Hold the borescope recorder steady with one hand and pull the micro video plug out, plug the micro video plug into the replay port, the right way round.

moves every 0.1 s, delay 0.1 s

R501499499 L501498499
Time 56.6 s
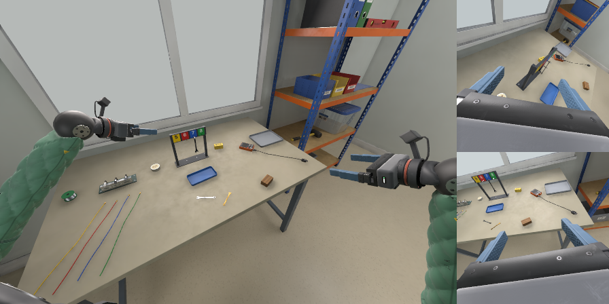C538 R591584340453547574584497555110e640667242 L418581389548546575586490451110e333630265

R501497499 L501496499
R501492499e499493501 L501491498e500492502
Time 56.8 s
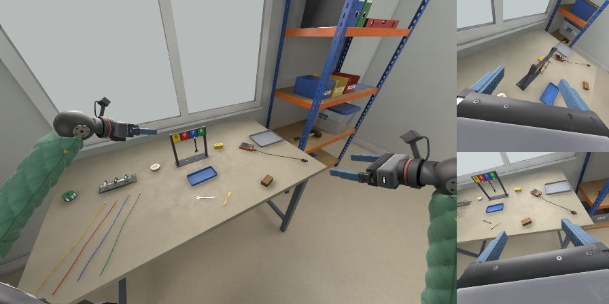C538 R591584340453548574584497555110e640667242 L418581389548546575586489451110e333630266

R501485498e498486500 L501485498e500485501
R500478498e499480500 L501478498e500478501
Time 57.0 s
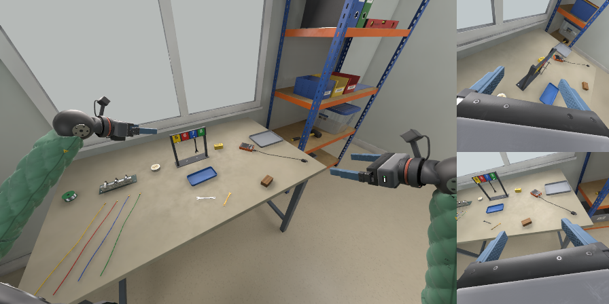C538 R591584340453548574584497555110e640668242 L418580388548546575586489451110e332630266

R500474498e501476504 L500473498e499475504
R501472499e503475506 L500470499e498473505
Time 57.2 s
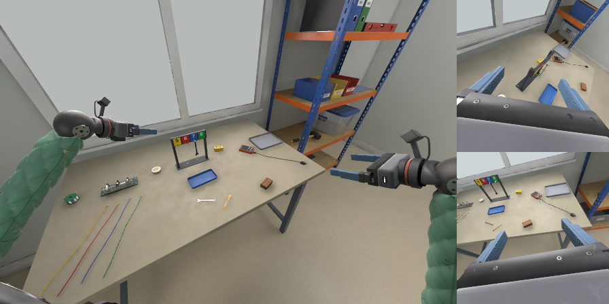C538 R591584340453548574584497555110e640668242 L418580388548546575586489451110e332631266

R501475499e501477504 L501474499e499475504
R501476499e500478502 L501476499e500476502
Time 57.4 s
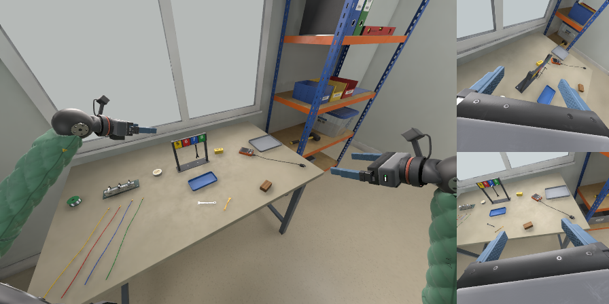C538 R591582340453548574584497555110e641667243 L418579389548546575586489451110e332630266

R501478499e499479500 L501478499e500478501
R501476498e500477501 L500475499e500476502
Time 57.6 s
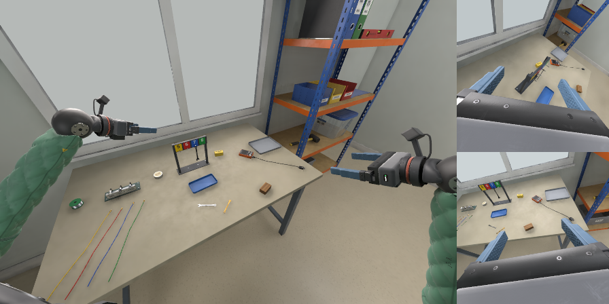C538 R591582340453548574584497555110e641667244 L418579389548546575586489451110e332630266

R501477498e499478501 L501476498e500477502
R501476499e499478502 L501476498e500477502
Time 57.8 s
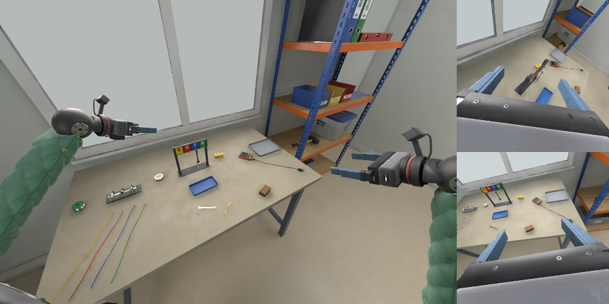C538 R591582340453548574584497555110e641667243 L418579389548546575586489451110e332630266

R501477499e499478501 L501476499e500476502
R501478499e499479500 L500477499e500477502
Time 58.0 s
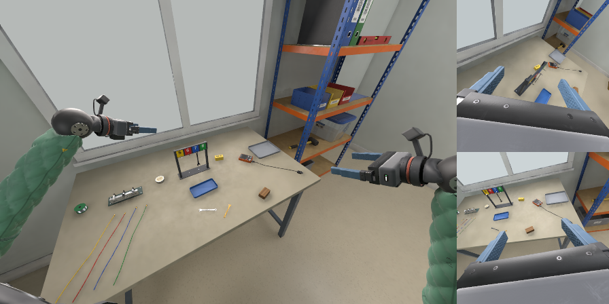C538 R591582340453548574584497555110e641667244 L418579388548546575586489451110e332630266

R501478498e499479500 L501478498e500478501
R500480498e497480498 L501479498e501479500
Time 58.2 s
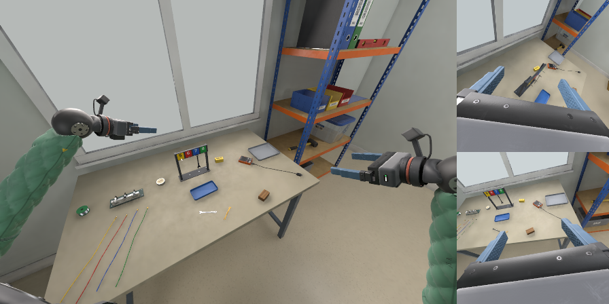C538 R591583340453548574584497555110e641667243 L418579389548546575586489451110e332630266

R500486498e496485495 L501485498e501483499
R501493499
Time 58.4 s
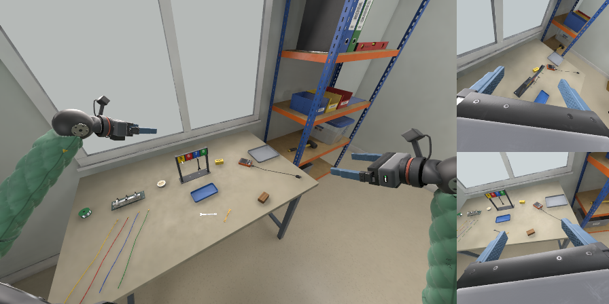C538 R591583340453548574584497555110e641667243 L418580388548546575586489451110e332630266

hold
hold
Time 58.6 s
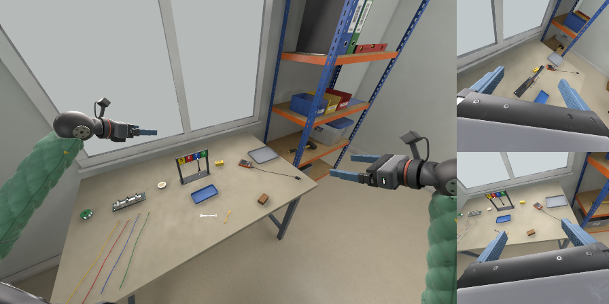C538 R591584340453548574584497555110e640667242 L418581388548546575586490451110e333630265

hold
hold
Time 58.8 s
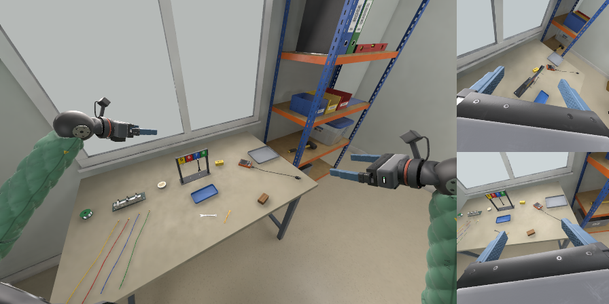C538 R591584340453548574584497555110e640667242 L418581388548546575586489451110e333630265

R499500501 L505498500
R497501506499499499500 L510499502499500501500
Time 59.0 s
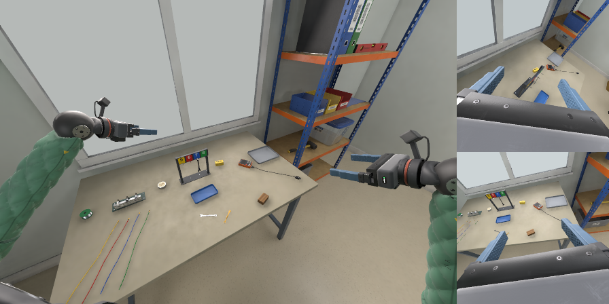C538 R591584340453548574584497555110e640667242 L418581388548546575586489451110e333630265

R493504515498497498500 L520502507498499502500
R491507522497496497491 L528504511497499503490
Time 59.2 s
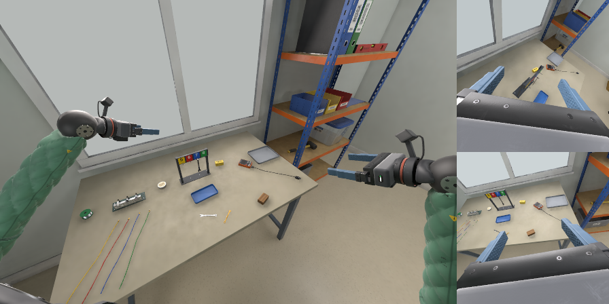C538 R590585342453549573583497556110e640667243 L421581390548547574587490451110e332629267

R488511527497496496500 L534506513496499503500
R487513528497495496500e497494524 L536506513496499503500e493464537
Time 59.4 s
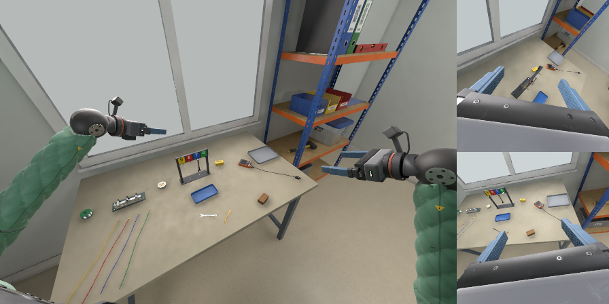C538 R588587348452552571581496558109e641665247 L427583393546550573587490452101e331624272

R487513528497495496493e494496524 L537507513496499503492e494461537
R488513526497496497500 L534507512497500503500e511488540
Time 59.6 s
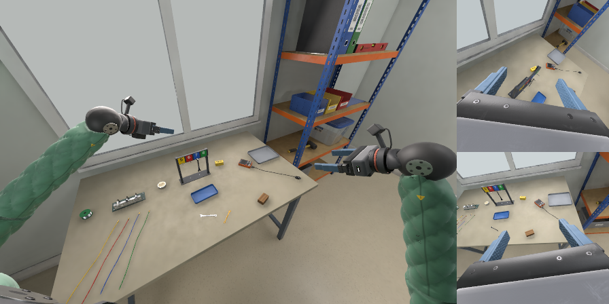C538 R584590354451555568579495561094e641664251 L434585395544553572588491453092e330618279

R489514524497496497500 L532508512497500502500e527514542
R488516526496496496494 L535511514496500502492
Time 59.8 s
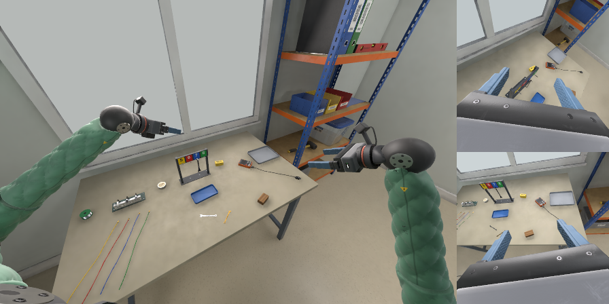C538 R582593359450557565577495563094e640663255 L441587398543556571588491453092e330613286

R485520532496495495500 L542514518495499503500
R484524536496494495493 L548517520495499504492
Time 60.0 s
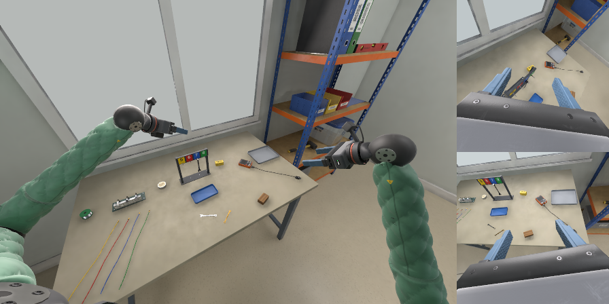C538 R579597365450561561575494566088e639662259 L448590402542559569588491454084e336617295

R484527537495494495500e489496525 L549520522495499504500
R484527535495494495493e487496526 L547521521495499504492
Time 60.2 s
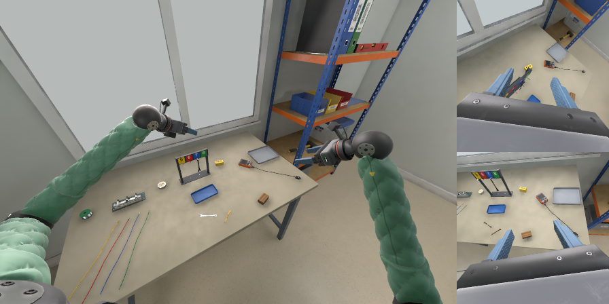C538 R575603373450565557571494570081e638660263 L458594406539563567589492455076e346622305

R483528535496494495500e487496526 L546523521494499504500
R483530535496494495494e488495526 L545525521494499504492
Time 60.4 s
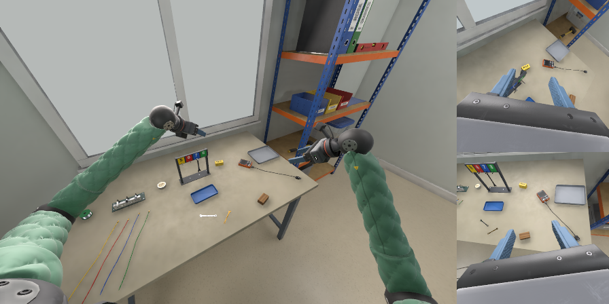C538 R571609380450569552568494573074e635660268 L467599411537567565590493456068e355626314

R484530535495494495500e487494526 L543526521495498504500
R485530534495494495493e486493526 L542528522495498504492
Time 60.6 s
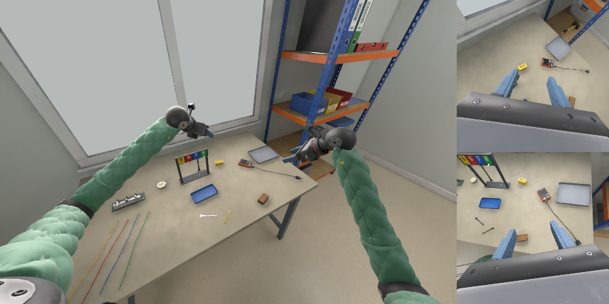C538 R568615388450572548565494576068e633658273 L476604416535570562590493457060e364629321

R484531534495493495500e485492527 L543530522495499504500
R485532533496494495493e485493526 L540531522495499504492
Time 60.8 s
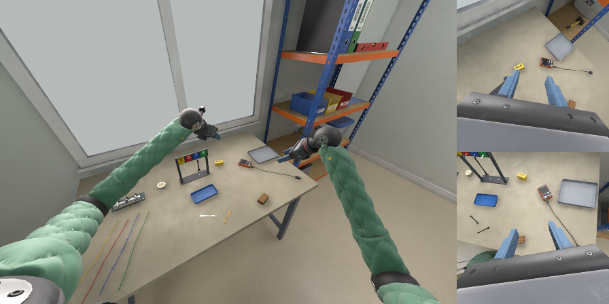C538 R564622395451576543561495579061e630657278 L485611421532574560591494459052e374632327

R485532533496494494500e484492526 L539532522495499504500
R485532532496494494493e483491527 L537534522495499504492
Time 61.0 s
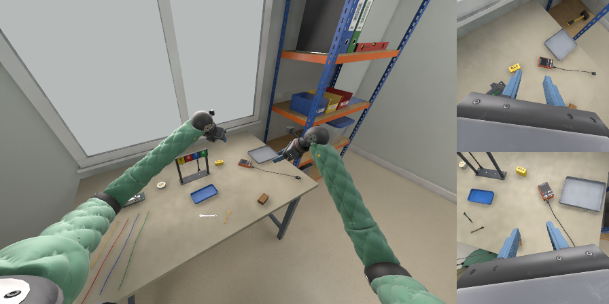C538 R561629402452579538557495582054e627655283 L493618426529577557591496460044e382634332

R486533532495494495500e482490527 L536535522495498504500
R486534532495494495494e480490527 L535537522495498504493
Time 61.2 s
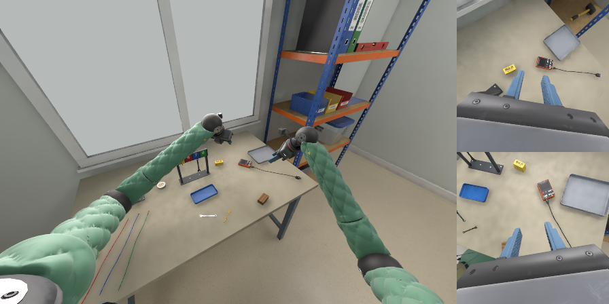C538 R558636409454582533553496585047e624654288 L501625430526580554592497460036e390635335

R485535531496494495500e479489528 L534538523495499504500
R485535530496494495493e478489528 L532540522495499504492
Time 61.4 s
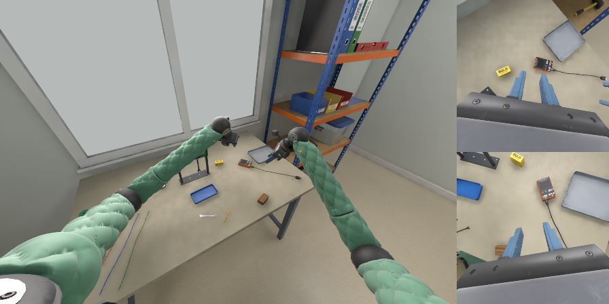C538 R555644416455585527549497587041e621652293 L508634435523583551592498462029e399636338

R486535530496495495500e477489527 L529541522495499503500
R486534529497496496496e475489526 L526541521496499503495
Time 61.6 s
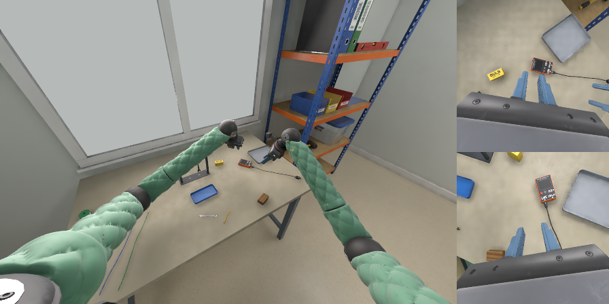C538 R551652422457587523545499590034e617650298 L514642440521585548593499462021e407637341

R487532526498497497500e476490523 L522539520497499502500
R488530523498497497500e477490521 L519536518498499502500
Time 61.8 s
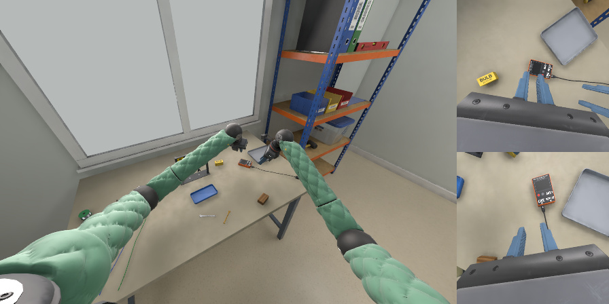C538 R548659428459589519542500591030e612648302 L520651444519587545593500463016e414638342

R490525519e479492518 L513532515
R492521515500499499500e481494514 L509527512
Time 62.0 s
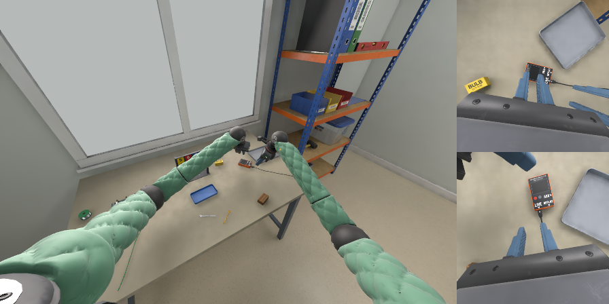C538 R546665433460590517540500592030e608646306 L523659448517588544593500463016e420639343

R494517511 L505521509500500500500
R495511508 L503515507
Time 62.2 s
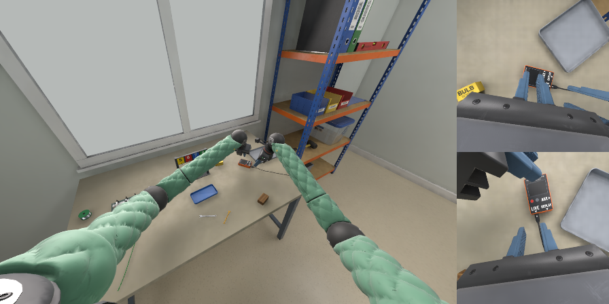C538 R544670436460590516539500592030e605645308 L525664451517588544593500463016e423639343

R497507505 L501510504
R498503502 L501505501
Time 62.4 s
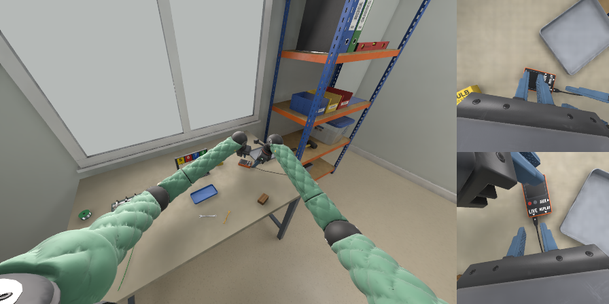C538 R543673437461590517540500592030e603645309 L526668452517588544593500463016e424640343

R499500500 L500502500
R500499499
